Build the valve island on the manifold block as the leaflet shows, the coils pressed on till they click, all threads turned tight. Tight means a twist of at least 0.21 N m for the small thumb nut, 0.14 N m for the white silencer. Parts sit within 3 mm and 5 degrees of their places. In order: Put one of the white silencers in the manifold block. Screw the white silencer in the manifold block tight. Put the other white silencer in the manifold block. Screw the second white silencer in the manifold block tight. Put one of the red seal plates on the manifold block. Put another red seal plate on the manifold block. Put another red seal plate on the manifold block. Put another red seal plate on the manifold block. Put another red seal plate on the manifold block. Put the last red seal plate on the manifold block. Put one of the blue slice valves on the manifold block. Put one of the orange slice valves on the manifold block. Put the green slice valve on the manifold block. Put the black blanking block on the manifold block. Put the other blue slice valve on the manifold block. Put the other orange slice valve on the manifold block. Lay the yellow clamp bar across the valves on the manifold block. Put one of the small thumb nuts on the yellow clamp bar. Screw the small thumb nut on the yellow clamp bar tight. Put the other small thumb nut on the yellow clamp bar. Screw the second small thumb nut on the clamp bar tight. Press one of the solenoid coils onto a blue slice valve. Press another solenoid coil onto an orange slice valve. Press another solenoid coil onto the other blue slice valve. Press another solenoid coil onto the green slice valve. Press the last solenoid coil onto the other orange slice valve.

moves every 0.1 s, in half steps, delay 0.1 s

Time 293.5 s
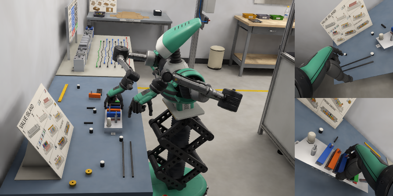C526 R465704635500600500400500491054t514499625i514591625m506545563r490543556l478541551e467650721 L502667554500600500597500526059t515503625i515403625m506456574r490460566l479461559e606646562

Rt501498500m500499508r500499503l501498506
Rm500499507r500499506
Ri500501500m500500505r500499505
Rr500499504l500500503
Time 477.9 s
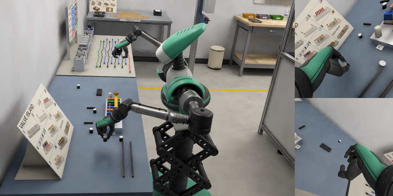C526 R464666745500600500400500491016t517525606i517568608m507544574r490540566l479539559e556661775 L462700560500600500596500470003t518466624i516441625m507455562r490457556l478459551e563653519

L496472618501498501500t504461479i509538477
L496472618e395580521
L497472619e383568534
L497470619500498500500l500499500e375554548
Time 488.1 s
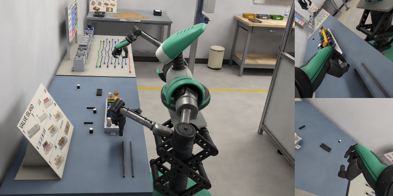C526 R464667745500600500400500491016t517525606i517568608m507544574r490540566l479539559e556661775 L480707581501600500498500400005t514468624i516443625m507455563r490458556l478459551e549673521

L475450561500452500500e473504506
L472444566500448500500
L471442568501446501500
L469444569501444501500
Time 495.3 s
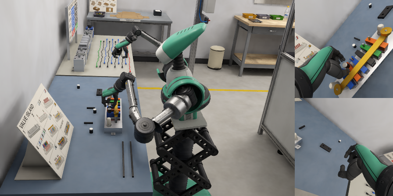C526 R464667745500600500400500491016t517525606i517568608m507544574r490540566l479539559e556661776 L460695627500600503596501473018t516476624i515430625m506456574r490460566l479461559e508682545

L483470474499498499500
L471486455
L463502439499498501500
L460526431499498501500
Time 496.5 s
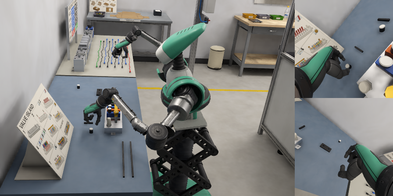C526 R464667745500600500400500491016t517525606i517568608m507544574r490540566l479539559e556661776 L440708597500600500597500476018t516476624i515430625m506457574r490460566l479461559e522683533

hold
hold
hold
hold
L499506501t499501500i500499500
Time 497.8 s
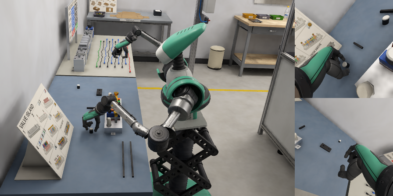C526 R464667745500600500400500491016t517525606i517568608m507544574r490540566l479539559e556661776 L439716596500600500597500476019t515477624i515429625m506457574r490460566l479461559e524686533

hold
Lt500496500i500505500
hold
Lt500496500i500505500
Lt500497500i500505500
Lt500497500i500505500
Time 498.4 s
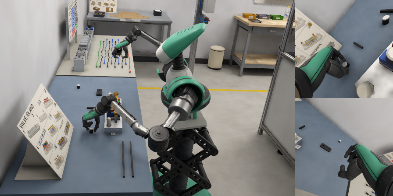C526 R464667745500600500400500491016t517525606i517568608m507544574r490540566l479539559e556661776 L439716596500600500597500476013t515473624i515433626m507457574r490460566l479461559e524686533

Lt500497500i500506500
Lt500496500i501506500
Li501506500
Lt500493498i501509497r500500499
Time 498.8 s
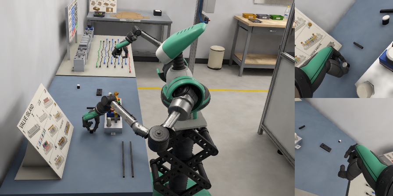C526 R464667745500600500400500491016t517525606i517568608m507544574r490540566l479539559e556661776 L439716596500600500597500476008t515471624i515439626m507457574r490460566l479461559e524686533

Lt502477491i504524489m500500497r500500497l500500498
Lt505463482i508535479
Lt506460479i507537477m500500497r500500497l500500497
L500490500t509460480i506537477m500500497r500500497
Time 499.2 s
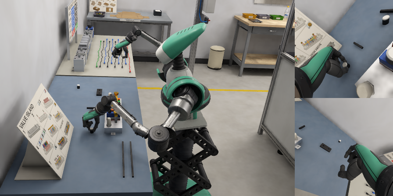C526 R464667745500600500400500491016t517525606i517568608m507544574r490540566l479539559e556661776 L439716596500600500597500476004t513468623i518443625m507457572r490460564l479461558e524686533

L500476500m500500497l501499498
L500464500t512461480m500500497r500500497l501499498e491484498
L501464501m500500497l500499498e491482498
L500474500t513461479m500500497r500500497l500500498
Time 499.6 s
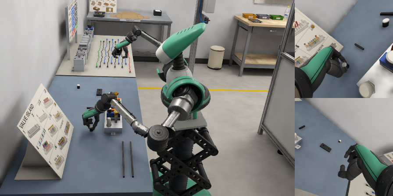C526 R464667745500600500400500491016t517525606i517568608m507544574r490540566l479539559e556661776 L439712596500600500597500476003t510468623i517443625m507457569r491460561l479460555e523684533

L500486500
L500496500m500500497r499499498l500500498
hold
hold
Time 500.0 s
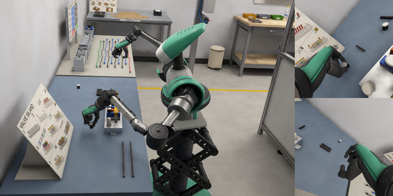C526 R464667745500600500400500491016t517525606i517568608m507544574r490540566l479539559e556661775 L439708596500600500597500476003t511468623i517442625m507456565r490459558l479460553e522683533

Lt513461479m500499499r500499499l500499499
L503498503
L508488515
L514476532t508461479m500499499r500499499
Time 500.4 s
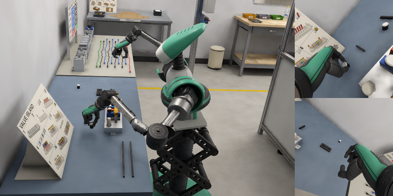C526 R464667745500600500400500491016t517525606i517568608m507544574r490540566l479539559e556661775 L439708596500600500597500476004t516468624i516442625m507456563r490458557l478459551e522683533

L525462553
L534450569501502501500t500462480r500499499
L541442583
L542440587501502501500t497462480
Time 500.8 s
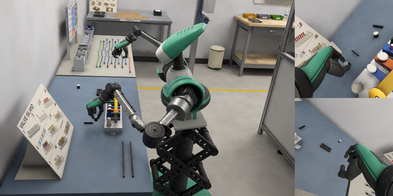C526 R464667745500600500400500491016t517525606i517568608m507544574r490540566l479539559e556661775 L444701606500600500597501476004t524467623i516442625m507455562r490457556l478458551e518682536

L542440587
L541446586500502500500
L538466580t497462481
L533486571503502500500e464492543
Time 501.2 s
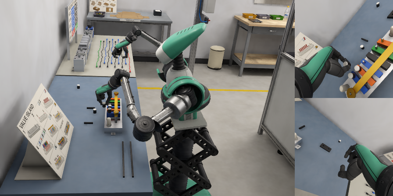C526 R464667745500600500400500491016t517525606i517568608m507544574r490540566l479539559e556661775 L453689624498600501597502474004t523467623i516442625m507455562r490457556l478458551e506680546

L525504553
L519512533
L509512517t498462480i508538476
L503506506
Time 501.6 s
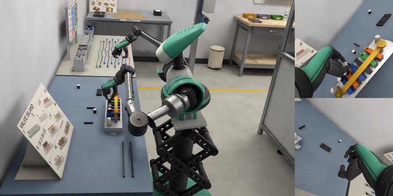C526 R464667745500600500400500491016t517525606i517568608m507544574r490540566l479539559e556661776 L459688636498600502596502474005t520468624i516442625m507455562r490457556l478458551e500680553

hold
L500500500
Lt510463481
hold
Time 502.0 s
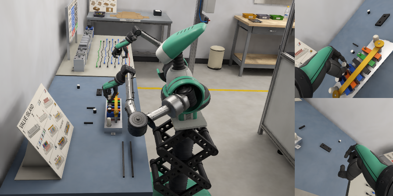C526 R464667745500600500400500491016t517525606i517568608m507544574r490540566l479539559e556661775 L459689636499600502596502474003t507466622i517442625m507455562r490457556l478458551e500680554

Lt518464482
hold
Lt519464482i507537477
L504502501503502500500
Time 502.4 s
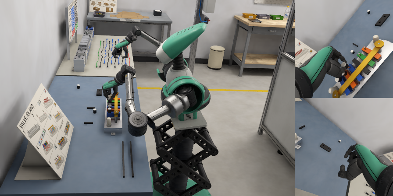C526 R464667745500600500400500491016t517525606i517568608m507544574r490540566l479539559e556661775 L459689637499600502596502474002t505465622i517443625m507455562r490457556l478458551e500680554

L506504503506502500500t520463481
L506506503
L503506500
L500508500
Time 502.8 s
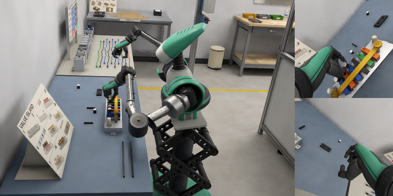C526 R464667745500600500400500491016t517525606i517568608m507544574r490540566l479539559e556661776 L460690637499600505596503473004t511467623i517442625m507455562r490457556l478458551e501681553

L500508500
L500508500t503461480i509537478
L500512500
L501514499500500500500t497464481i509537477
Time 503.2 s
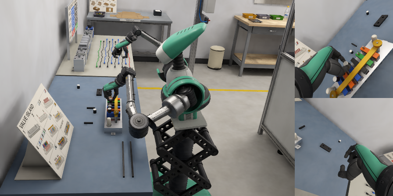C526 R464667745500600500400500491016t517525606i517568608m507544574r490540566l479539559e556661776 L460691637499600505596503473003t526466623i516442625m507455562r490457556l478458551e502682553

L501518499
L501520499t495464482i509538477
L500522497
L501520496t492466482i509538476
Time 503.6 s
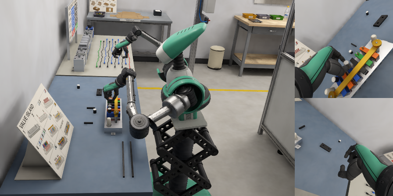C526 R465667745500600500400500491016t517525606i517568608m507544574r490540566l479539559e556661776 L460693638498600505596503473001t528465623i516442625m507455562r490457556l478458551e502683553

L501518496
L500516494t489468483i509539475
L501516493
L500514492t488469484
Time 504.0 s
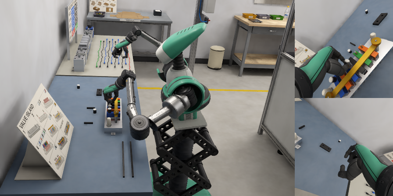C526 R464667745500600500400500491016t517525606i517568608m507544574r490540566l479539559e556661776 L460696638498600505596503472000t528462622i516442625m507455562r490457556l478458551e503684552

L500514492
L501514493t488469484i509540474
L501514493
L501514493t488469484
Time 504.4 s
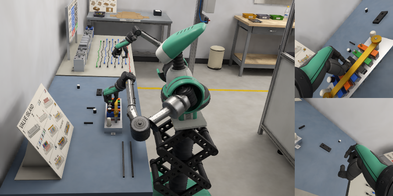C526 R464667745500600500400500491016t517525606i517568608m507544574r490540566l479539559e556661776 L460698638498600505596503473000t527462622i516442625m507455562r490457556l478458551e504685552

L501518493
L501524493t486470484
L500526492t495468482i509539476
L498500496499500499500
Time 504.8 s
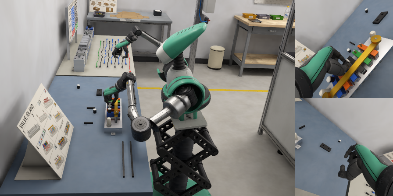C526 R465667745500600500400500491016t517525606i517568608m507544574r490540566l479539559e556661775 L460698638497600506596504473000t526462622i516441625m507455562r490457556l478458551e504686551

hold
hold
hold
hold
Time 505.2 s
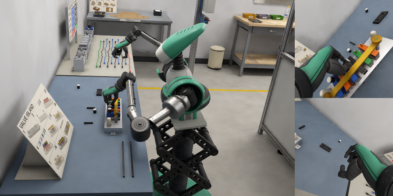C526 R464667745500600500400500491016t517525606i517568608m507544574r490540566l479539559e556661775 L460698638498600506596504473000t529461621i515440625m507455562r490457556l478458551e504686552

hold
L501504496500500497500
L503508494
L501512496
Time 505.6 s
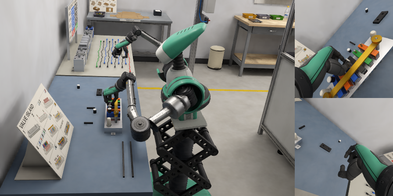C526 R464667745500600500400500491016t517525606i517568608m507544574r490540566l479539559e556661775 L460698638498600505596503473000t529461621i515439625m507455562r490457556l478458551e504686552

L501516496
L501520496
L501524496
L501528496
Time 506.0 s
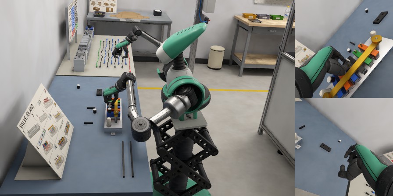C526 R465666745500600500400500491016t517525606i517568608m507544574r490540566l479539559e556661776 L460698638497600506596504472000t529461621i515439625m507455562r490457556l478458551e504686551

L501534496
L499500499499500499500
L500500497498500496500
hold
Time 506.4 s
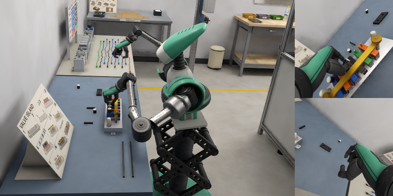C526 R465667745500600500400500491016t517525606i517568608m507544574r490540566l479539559e556661775 L460698638496600506596505472000t529461621i515439625m507455562r490457556l478458551e504686551

hold
hold
hold
L501502496
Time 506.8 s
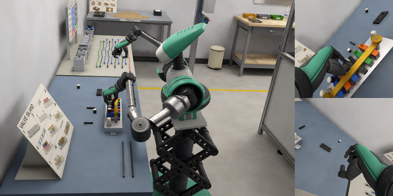C526 R464667745500600500400500491016t517525606i517568608m507544574r490540566l479539559e556661775 L460698637497600506596504472000t529461621i515439625m507455562r490457556l478458551e504686552

L503506497499498499500
L503510497
L503516497
L501520496
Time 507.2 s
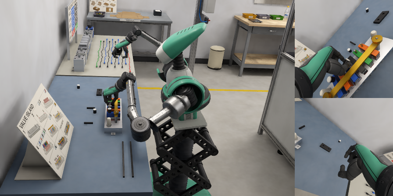C526 R464667745500600500400500491016t517525606i517568608m507544574r490540566l479539559e556661776 L460698637497600505596504473000t529460621i515439625m507455562r490457556l478458551e504686552

L501524496
L501528496
L501532496
L501536496
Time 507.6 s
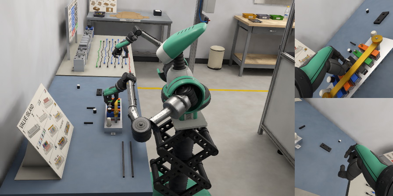C526 R465666745500600500400500491016t517525606i517568608m507544574r490540566l479539559e556661776 L459699638495600506596506473000t530461621i515440625m507455562r490457556l478458551e505686551

L501540496498500493500
L496502499500500500500
hold
L496502499
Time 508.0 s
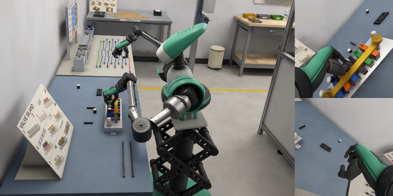C526 R465667745500600500400500491016t517525606i517568608m507544574r490540566l479539559e556661775 L459698638494600506596507473000t530460621i515439625m507455562r490457556l478458551e505687551

L501502499500500497500
hold
hold
L500500500
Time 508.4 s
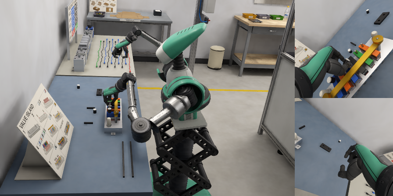C526 R465666745500600500400500491016t517525606i517568608m507544574r490540566l479539559e556661775 L459698637495600506596506473000t530460621i515439625m507455562r490457556l478458551e505687551

L500496500
L501490501
L500486503
L499482501
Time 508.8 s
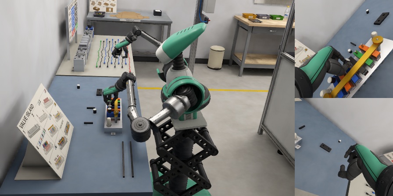C526 R464667745500600500400500491016t517525606i517568608m507544574r490540566l479539559e556661776 L459697638496600506596506473000t530460621i515439625m507455562r490457556l478458551e504686552

L500478500
L500476500
L500474500
L500476500
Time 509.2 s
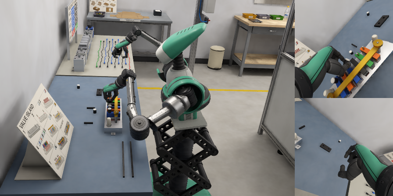C526 R464666745500600500400500491016t517525606i517568608m507544574r490540566l479539559e556661776 L459693638495600506596506473000t530460621i515439625m507455562r490457556l478458551e503684553

L500480500
L500486500
L500490500
hold
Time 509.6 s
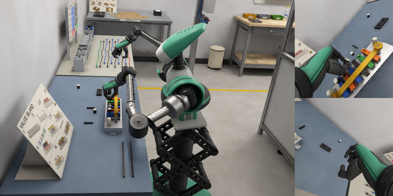C526 R464667745500600500400500491016t517525606i517568608m507544574r490540566l479539559e556661776 L459689638495600506596506473000t530460621i515439625m507455562r490457556l478458551e501683554

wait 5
L501502499
hold
L500500500
hold
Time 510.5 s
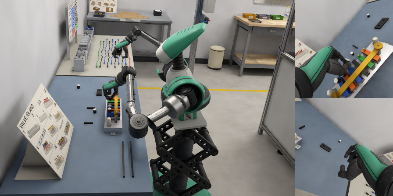C526 R464667745500600500400500491016t517525606i517568608m507544574r490540566l479539559e556661776 L459689638495600506596506473000t530460621i515439625m507455562r490457556l478458551e501683554

L500498497
L498498479497500500500
L492498458496498499500
L488498430494498497500
L484500407493498496500
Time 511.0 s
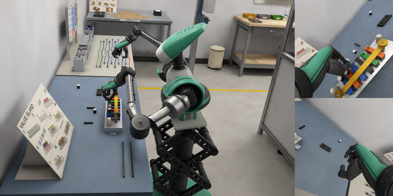C526 R464667745500600500400500491016t517525606i517568608m507544574r490540566l479539559e556661776 L458689632496600504596505474000t530460621i515439625m507455562r490457556l478458551e503682551

L481510393490498496500e559488432
L479522389490496496500
L481532388490496496500
L481538390490498496500
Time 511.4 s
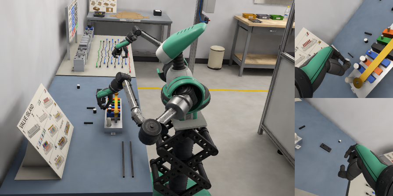C526 R464667745500600500400500491016t517525606i517568608m507544574r490540566l479539559e556661775 L453692609498600497597501475000t530460621i515439625m507455562r490457556l478458551e514680538

R500500500 L481540390490498496500
L481540390491498498500
L482542392490496499500
L482542392489496498500
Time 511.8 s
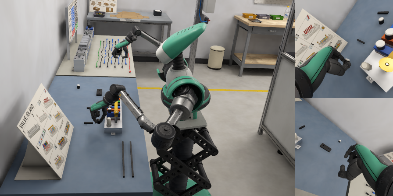C526 R464667745500600500400500491016t517525606i517568608m507544574r490540566l479539559e556661775 L449701586501600491597497477000t530460621i515439625m507455562r490457556l478458551e529678528

L481542393490498496500
L479540395490498496500
L483536403491498498500
L486532417493498499500
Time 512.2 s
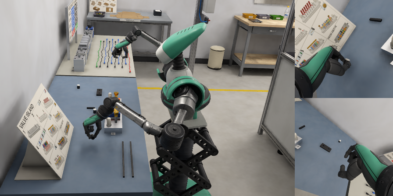C526 R464667745500600500400500491016t517525606i517568608m507544574r490540566l479539559e556661775 L445710563504599483598493479000t530460621i515439625m507455562r490457556l478458551e538676524

L490526440494498500500
L492520461496498499500
L496510480
hold
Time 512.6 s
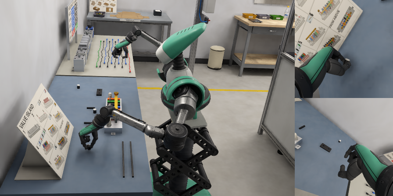C526 R464667745500600500400500491016t517525606i517568608m507544574r490540566l479539559e556661775 L443715551505598480598491480000t530460621i515439625m507455562r490457556l478458551e541675523

L501500499
hold
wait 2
L499500501
L497502503500502503500
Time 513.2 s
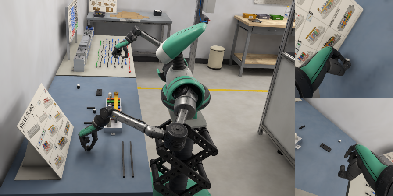C526 R464667745500600500400500491016t517525606i517568608m507544574r490540566l479539559e556661775 L443715551505598480598491481000t530460621i515439625m507455562r490457556l478458551e541675523

L497504503
L499508501
L500508500
L500508500
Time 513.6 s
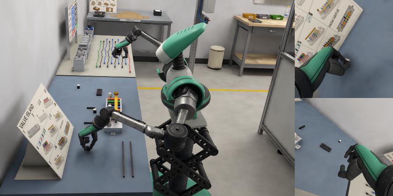C526 R464667745500600500400500491016t517525606i517568608m507544574r490540566l479539559e556661775 L442716551504598480598492480000t530460621i515439625m507455562r490457556l478458551e542675523

L500506500
L501506501
L503504500
L500504500
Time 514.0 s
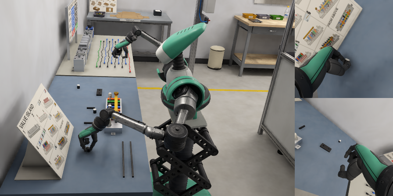C526 R464667745500600500400500491016t517525606i517568608m507544574r490540566l479539559e556661775 L442718551504598480598492480000t530460621i515439625m507455562r490457556l478458551e542675523

L500506500
L500500500
hold
hold
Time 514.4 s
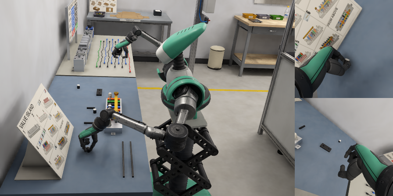C526 R465667745500600500400500491016t517525606i517568608m507544574r490540566l479539559e556661775 L442718551503598480598492480000t530460621i515439625m507455562r490457556l478458551e542675523

hold
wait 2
Lt494472486i509540478
Lt496486494i504521492
Lt499500500i500499500
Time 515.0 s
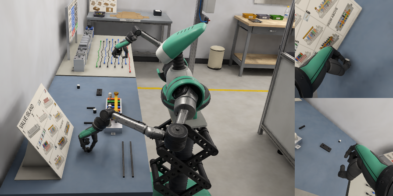C526 R464667745500600500400500491016t517525606i517568608m507544574r490540566l479539559e556661775 L442718551504598480598492480000t530460621i515439625m507455562r490457556l478458551e542675523

Lt499501500
Lt498501500i499498500
Lt499501500i500498500
Lt499502500i500497500
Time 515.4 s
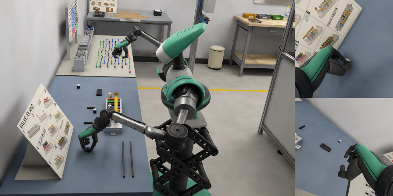C526 R464667745500600500400500491016t517525606i517568608m507544574r490540566l479539559e556661775 L442718551504598480598492480002t531463621i515438625m507455562r490457556l478458551e542675523

Lt493512502i500490500m500500502r500501502l501502502
Lt490517503i500487500m500502507r500502506l500502505
Lt488512503i500487500m500501506r500501505l500502505
Lt491505501i500490500m500500506r500501503
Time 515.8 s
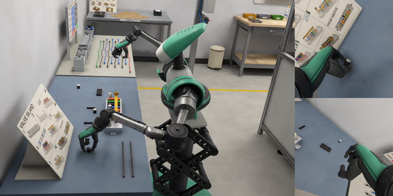C526 R464667745500600500400500491016t517525606i517568608m507544574r490540566l479539559e556661775 L442718551504598480598492480016t525474623i515431625m507456565r490459558l479460553e542675523

Lm499500506r500500502
Lt497500500r500500502l501500502
Li499499500r500500502
Lm500500501r500500502
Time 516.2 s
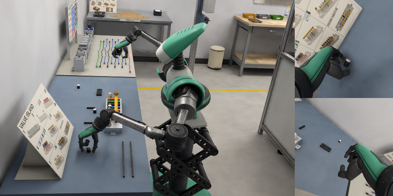C526 R464667745500600500400500491016t517525606i517568608m507544574r490540566l479539559e556661775 L442718551503598480598492480024t516479624i515423625m506456573r490459562l478461557e542675523

Li500501501r500500502l500500502
Lr500500502
Li500502501
L500500500i500503500r500501501
hold
L500498500i500503500
L501492499i500503500
